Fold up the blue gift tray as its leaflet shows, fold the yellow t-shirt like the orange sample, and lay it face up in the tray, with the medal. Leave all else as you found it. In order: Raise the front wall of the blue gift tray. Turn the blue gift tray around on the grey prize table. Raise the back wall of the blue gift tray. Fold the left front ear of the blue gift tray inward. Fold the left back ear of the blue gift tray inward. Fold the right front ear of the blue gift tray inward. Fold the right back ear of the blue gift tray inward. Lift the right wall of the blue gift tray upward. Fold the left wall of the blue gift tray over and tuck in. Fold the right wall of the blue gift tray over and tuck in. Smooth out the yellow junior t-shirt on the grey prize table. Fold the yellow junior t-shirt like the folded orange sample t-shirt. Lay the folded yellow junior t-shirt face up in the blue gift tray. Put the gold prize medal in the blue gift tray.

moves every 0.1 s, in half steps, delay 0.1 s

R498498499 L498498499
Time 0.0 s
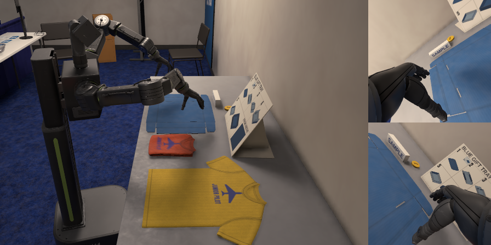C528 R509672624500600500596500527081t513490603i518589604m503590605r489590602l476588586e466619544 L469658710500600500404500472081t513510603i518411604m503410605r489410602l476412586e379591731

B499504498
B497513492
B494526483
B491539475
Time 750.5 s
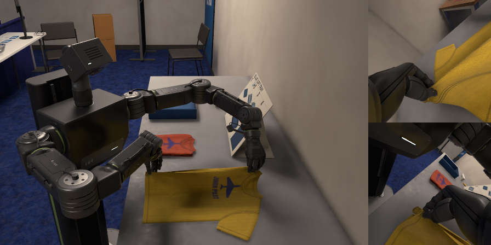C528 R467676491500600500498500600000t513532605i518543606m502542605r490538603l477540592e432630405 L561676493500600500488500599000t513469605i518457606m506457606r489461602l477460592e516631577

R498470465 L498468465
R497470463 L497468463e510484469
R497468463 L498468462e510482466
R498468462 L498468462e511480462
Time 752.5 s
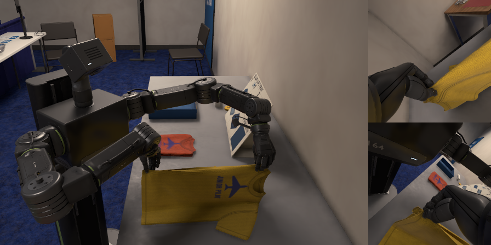C528 R468658470500600500498500600000t512532605i518543606m502542605r490538603l477540592e418624395 L561658472500600500487500599000t513469605i518457606m506457606r489461602l477460592e521622558

hold
hold
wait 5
R495510506 L496508507
R494520513 L496520515
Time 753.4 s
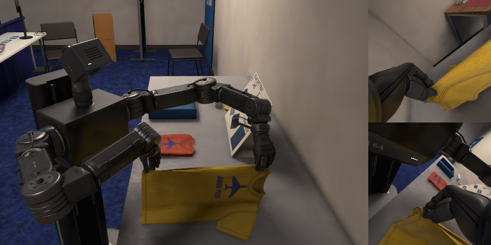C528 R468658470500600500498500600000t512532605i518543606m502542605r490538603l477540592e418624395 L561658472500600500487500599000t513469605i518457606m506457606r489461602l477460592e521622558

R495530519 L496528520
R495530522 L496530523500502500500
R496530523 L496528523
R496528523e515504510 L497526526
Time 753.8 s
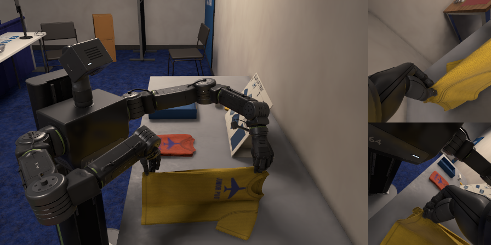C528 R467663473500600500498500600000t512532605i518543606m502542605r490538603l477540592e420626396 L561663475500600500487500599000t513469605i518457606m506457606r489461602l477460592e521624561

R497526526500498500500 L497524526
R495524527 L497524529
R497522529 L497524529
R497524529 L497524529
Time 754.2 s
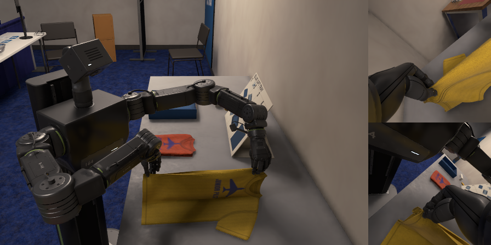C528 R467668478500600500497500600000t512532605i518543606m502542605r490538603l477540592e423627398 L561668480500600500487500599000t513469605i518457606m506457606r489461602l477460592e520627565

R497524529 L497522529
R495524527 L497522529
R495522527 L497522529e496504517
R495524527 L497522529
